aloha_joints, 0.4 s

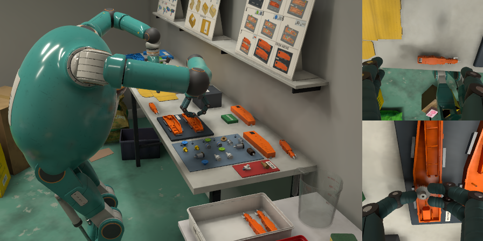R joints 93 32 -70 89 78 -89 -103, 479 2 36, 0 0 -100, -100 1 0, 15, tips 0 -17 130, 12 15 131, -12 15 131. L joints 87 90 -70 132 -88 80 -26, 368 273 106, -1 0 -100, 0 -100 0, 126, tips 0 75 145, 12 -74 147, -12 -74 147. Torso joints 431. Base. Camera -22 -1415 661, 27 88 -39, 95 -30 -2
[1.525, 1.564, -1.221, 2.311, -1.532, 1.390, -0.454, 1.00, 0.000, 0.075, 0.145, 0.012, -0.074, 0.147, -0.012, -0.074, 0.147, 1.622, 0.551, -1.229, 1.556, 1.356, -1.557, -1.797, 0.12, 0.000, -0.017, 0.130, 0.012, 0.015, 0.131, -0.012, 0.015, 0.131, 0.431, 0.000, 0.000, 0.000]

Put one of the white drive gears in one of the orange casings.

[1.524, 1.564, -1.220, 2.311, -1.532, 1.389, -0.454, 1.00, 0.000, 0.075, 0.145, 0.012, -0.074, 0.147, -0.012, -0.074, 0.147, 1.612, 0.543, -1.236, 1.550, 1.345, -1.543, -1.809, 0.00, 0.000, -0.014, 0.128, 0.012, 0.013, 0.129, -0.012, 0.012, 0.129, 0.431, 0.000, 0.000, 0.000]
